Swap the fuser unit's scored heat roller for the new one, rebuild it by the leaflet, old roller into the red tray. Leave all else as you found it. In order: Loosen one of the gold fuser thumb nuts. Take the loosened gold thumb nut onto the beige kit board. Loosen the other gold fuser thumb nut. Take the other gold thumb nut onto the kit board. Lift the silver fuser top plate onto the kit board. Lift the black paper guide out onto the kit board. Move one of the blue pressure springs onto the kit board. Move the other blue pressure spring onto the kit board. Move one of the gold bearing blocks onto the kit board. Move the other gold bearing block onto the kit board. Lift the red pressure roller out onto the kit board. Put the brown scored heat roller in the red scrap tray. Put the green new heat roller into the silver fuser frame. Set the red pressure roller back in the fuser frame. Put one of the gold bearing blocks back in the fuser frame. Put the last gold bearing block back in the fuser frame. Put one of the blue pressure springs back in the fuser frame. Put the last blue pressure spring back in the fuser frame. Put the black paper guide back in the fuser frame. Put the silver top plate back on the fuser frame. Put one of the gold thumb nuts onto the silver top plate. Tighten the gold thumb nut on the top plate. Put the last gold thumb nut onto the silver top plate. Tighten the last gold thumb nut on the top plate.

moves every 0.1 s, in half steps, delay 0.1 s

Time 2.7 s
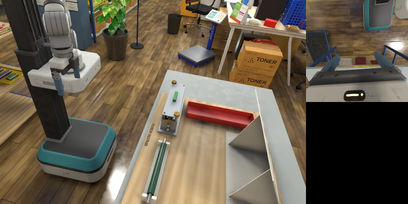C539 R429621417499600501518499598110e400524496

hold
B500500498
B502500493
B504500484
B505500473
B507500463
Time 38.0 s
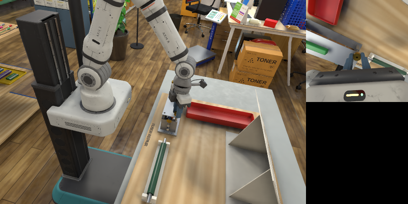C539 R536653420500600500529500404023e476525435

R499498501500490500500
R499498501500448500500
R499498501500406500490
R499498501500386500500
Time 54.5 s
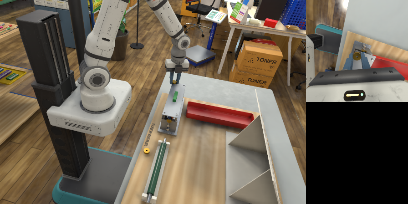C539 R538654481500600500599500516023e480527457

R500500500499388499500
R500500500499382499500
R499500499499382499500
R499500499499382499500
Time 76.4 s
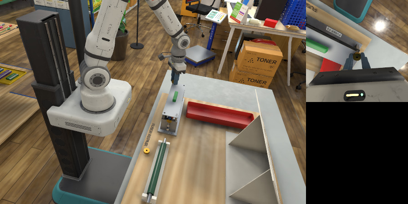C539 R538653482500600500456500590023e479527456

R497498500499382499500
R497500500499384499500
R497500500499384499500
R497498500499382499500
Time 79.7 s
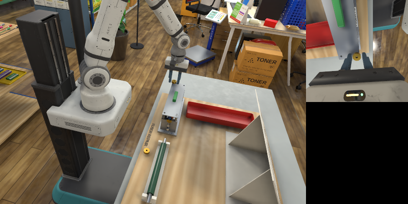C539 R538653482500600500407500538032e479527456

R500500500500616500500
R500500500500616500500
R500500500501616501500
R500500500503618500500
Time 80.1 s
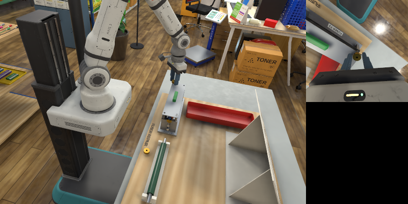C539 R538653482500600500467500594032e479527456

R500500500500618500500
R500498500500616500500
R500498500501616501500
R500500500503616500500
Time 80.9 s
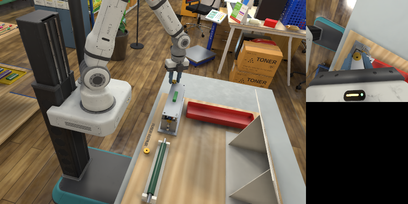C539 R538653482500600500598500521032e479527456

R501500499500616500500
R500498500500592500483
R500498500500548500500
hold
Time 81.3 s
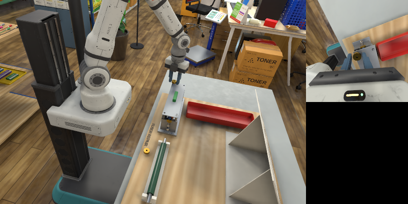C539 R538653482500600500582500443025e479527456

hold
R499500499500474500500
R499500499500428500500
R499500499499396499500
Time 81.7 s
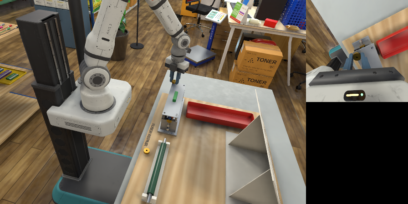C539 R538653482500600500588500452023e479527456

R499500499499384499500
R499500499499382499500
R499500499499382499500
R499500499499382499500
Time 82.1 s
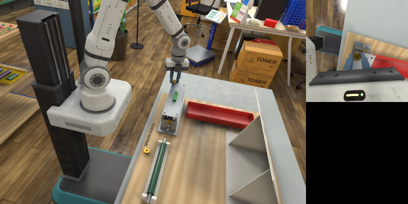C539 R538653482500600500598500522023e479527456

R499500499499382499500
R499500499499382499500
R499500499499382499500
R499500499499382499500
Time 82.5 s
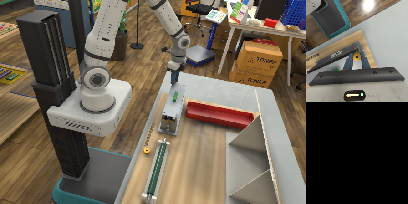C539 R538653482500600500539500592023e479527456

R499500499499384499500
R500500500499384499500
R500500500499382499500
R500500500499382499500
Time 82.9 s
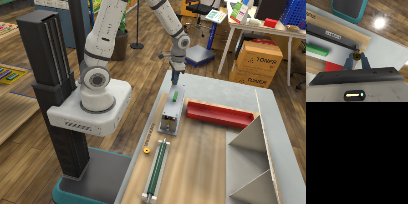C539 R538653482500600500467500594023e479527456

R500500500499384499500
R500500500499384499500
R500500500500382497500
R499500501500382497500
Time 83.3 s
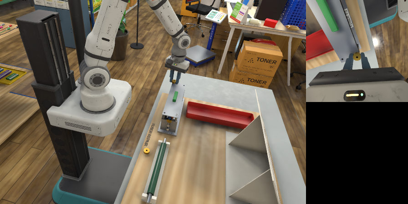C539 R538652481499600500404499528023e479527456

R499500501500384497500
R499500501499384499500
R499500499499384499500
R500500500499384499490
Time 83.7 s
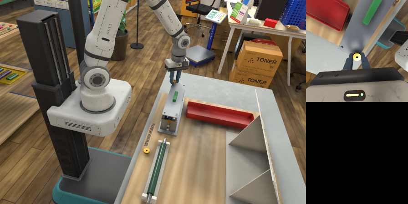C539 R538652482500600500415499447023e479527456

R500498500501384499500
R500498500500382500500
R499496499499382499500
R499496501499408499500
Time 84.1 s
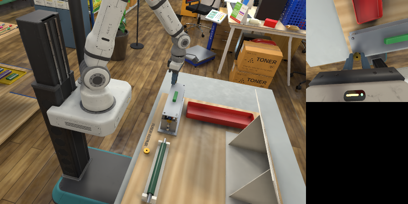C539 R538652481500600500484500401023e478527456

R499498501500454500500
hold
hold
hold
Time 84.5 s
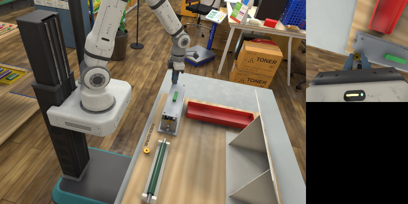C539 R538652482500600500515500401023e478527456

hold
R499480499500502500500
R501462499500510500500
R513456498500542500500
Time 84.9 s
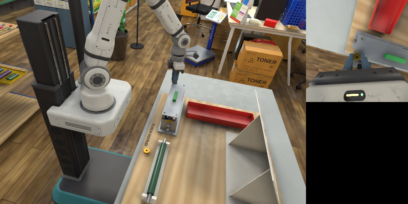C539 R538650482500600500513500401023e476526455

R530466498501574501500
R549484497501592501500
R561500494500596500500
R566514494500598500500
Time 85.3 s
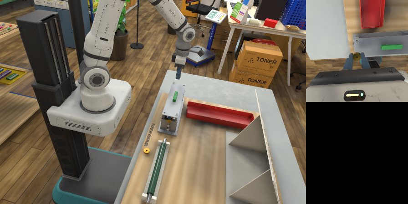C539 R544644481500600500469500405023e477526455

R569522494500598500500
R570530492500598500500
R573534492500600500500
R573540492501600499500
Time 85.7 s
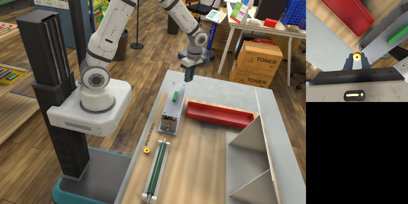C539 R560649479499600500410499456023e493533457

R573544492501598499500
R572548493500598500500
R572550493500600500500
R569556494500600500500
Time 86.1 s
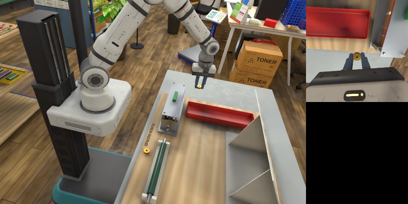C539 R575659478499600500403499526023e508543459

R565558492501598499500
R556566495501598499500
R547568497500592500500
R527562498500564500500
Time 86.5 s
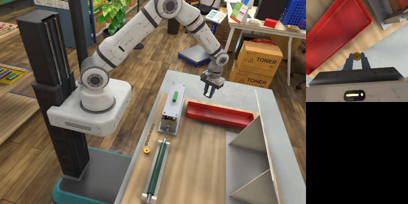C539 R587670477500600500437500578023e517551460

R510550498500534497500
R500532500500514497500
R500518500
hold
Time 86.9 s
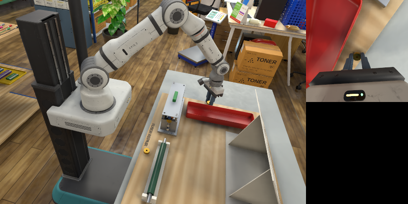C539 R591681476500600500465500594023e524559461

hold
R500502500500500500510
hold
hold
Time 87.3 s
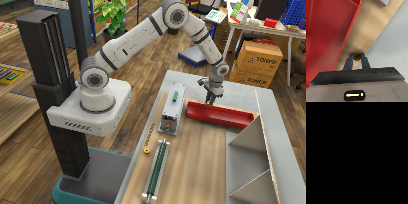C539 R591682476500600500465500594027e524559461

hold
R499496499
R499480499
R499460499500498500496
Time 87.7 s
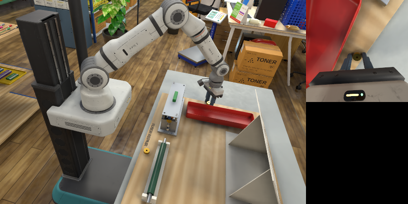C539 R591681476500600500465500594033e524559460

R487434493500488500500
R471418487500478500500
R451416476500470500500
R434426468499464501500
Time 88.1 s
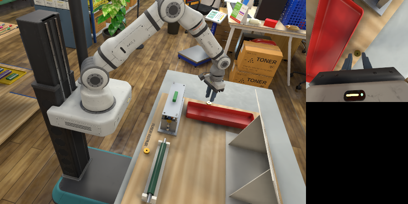C539 R588670475500600500458500591029e517551459

R421438462499460501500
R415446459499460501500
R409452456500460500500
R408458455500460500500
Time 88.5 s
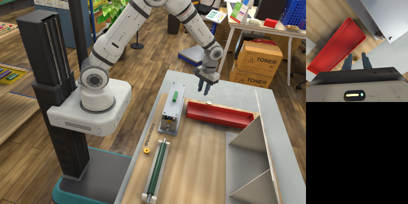C539 R570655466500600500432500573029e497535452

R408464455499460501500
R408470455499458501500
R407474454499456501500
R411480455499456501500
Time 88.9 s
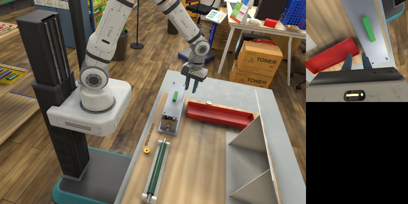C539 R551647457501600500413500550029e479526447

R430488464499460501500
R453498477499466501500
R476502488499480501500
hold
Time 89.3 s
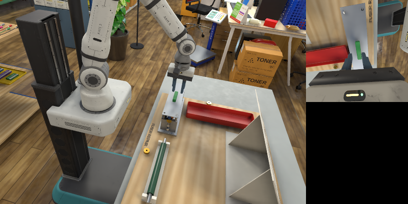C539 R538645451500600500404500527029e470523445

hold
hold
R501514501
R501530501
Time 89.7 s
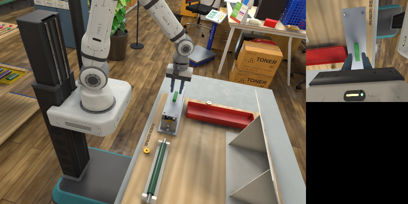C539 R537645450500600500403500524029e469523445

R501538501
R500534500
R499524501
R500512500
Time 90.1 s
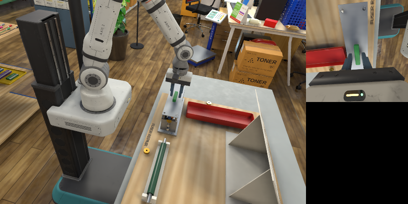C539 R537652451500600500403500524029e475525445

R500504500
hold
R500500500500500500471
hold
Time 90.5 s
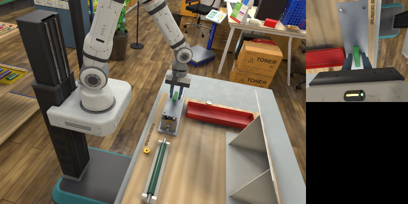C539 R537654451500600500403500524029e476525445

hold
hold
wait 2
R500496500
R500480500
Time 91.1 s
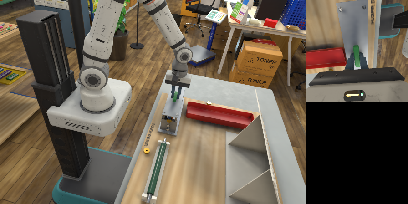C539 R537654451500600500403500524016e476525445

R500460500
R501446496
R505444489
R521458463
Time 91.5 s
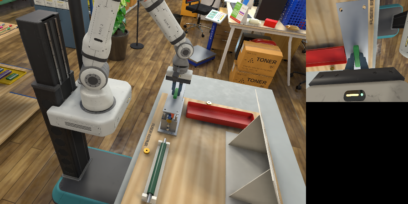C539 R538646450500600500403500524016e469523445

R538476437
R548498416
R552514409
R551528408
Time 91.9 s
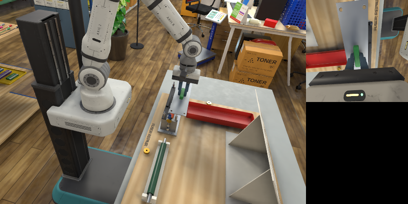C539 R545643436499600501403499524016e476525440

R552538409
R550550412
R547558418
R540570428499500499500
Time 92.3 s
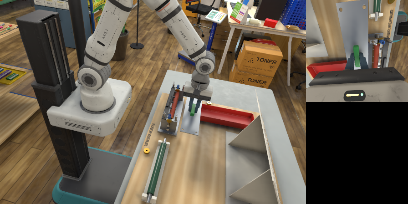C539 R555650420499600501403499524016e487529434

R536580438
R527590454
R517594470
R507580487
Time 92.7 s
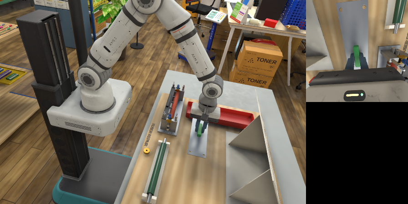C539 R562667407500600501403500524016e502539425

R501558496
R500532500
R499516501
R499504501
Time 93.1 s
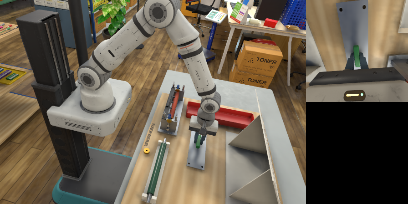C539 R563680405500600500403500524016e511546422

R499500501
hold
hold
R500496500
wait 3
R500500500500500500513
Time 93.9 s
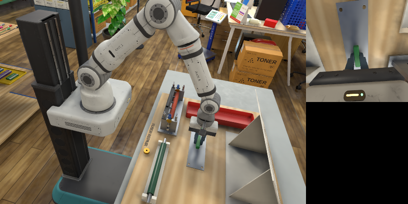C539 R563681405500600500403500524016e511547422

hold
hold
hold
hold
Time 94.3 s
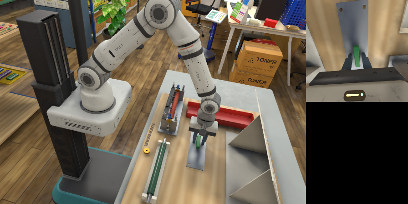C539 R563681405500600500403500524029e511547422

hold
R500494500
R500480500
R497462503
R492444509
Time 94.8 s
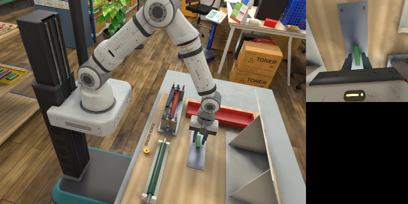C539 R563678405500600500403500524029e510546422

R484434523500500500496
R470436543
R454444564
R447454577
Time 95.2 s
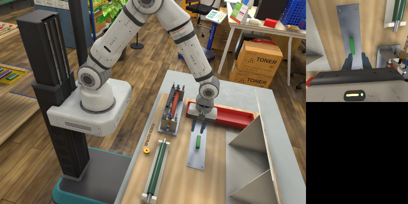C539 R559666412500600500403500524025e501538427

R445462580
R443470581
R442474583
R442476585
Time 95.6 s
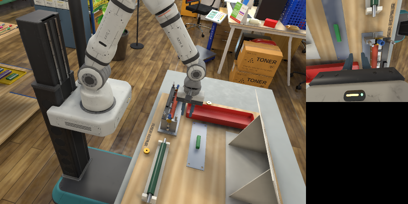C539 R546657431500600500403500524025e485528438

R443478584
R443482581
R447486574
R459490558
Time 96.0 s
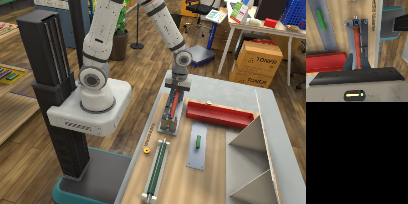C539 R534653447500600499403501524025e473524444

R476494538
R489496517
hold
hold
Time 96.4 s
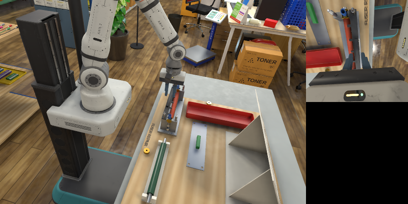C539 R531652452500600500403500524025e470523445

hold
R501516501
R501532501
R501538501
R500534500
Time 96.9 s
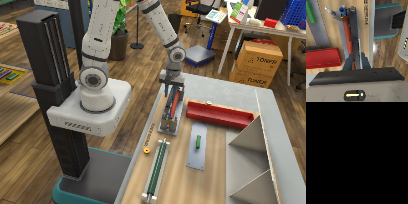C539 R531657452500600500403500524025e475525446

R499524499
R500514500
hold
hold
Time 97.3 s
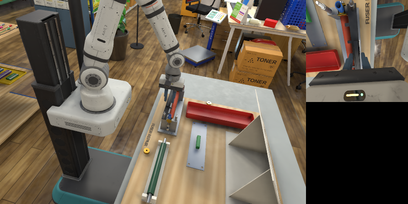C539 R531661452500600500403500524025e478526446

hold
R500500500500500500475
hold
hold
hold
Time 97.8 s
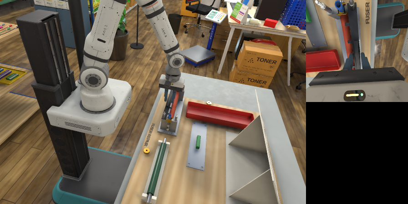C539 R531661452500600500403500524020e478526446

hold
hold
R500492500
R500476500
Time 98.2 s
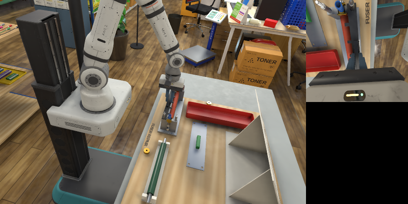C539 R531661452500600500403500524011e478525446

R500450500
R499428499
R496424502
R492438506
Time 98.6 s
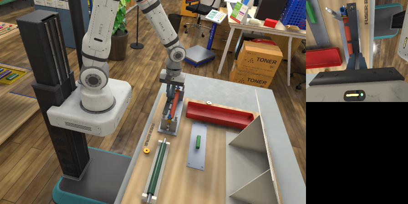C539 R531650452500600500403500524011e466522445

R481466518
R466498534
R459532541
R462564538
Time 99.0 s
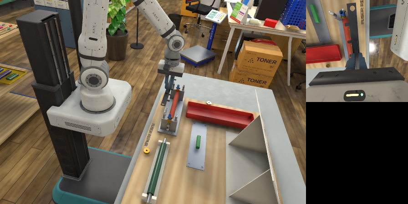C539 R527644456500600500403500524011e460521445

R473586526
R488598513
R496600504
R500600500
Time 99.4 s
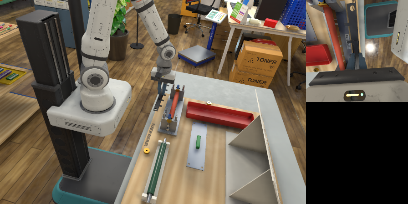C539 R521663462500600500403500524011e477526451

R500586500
R499564499
R499540499
R500522500
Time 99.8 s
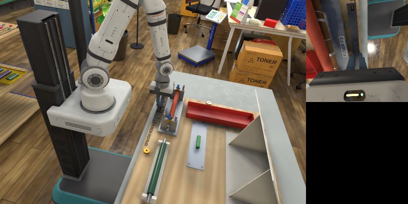C539 R521679462500600500403500524011e493533455

R500510500
R501506501
hold
hold
R500500500
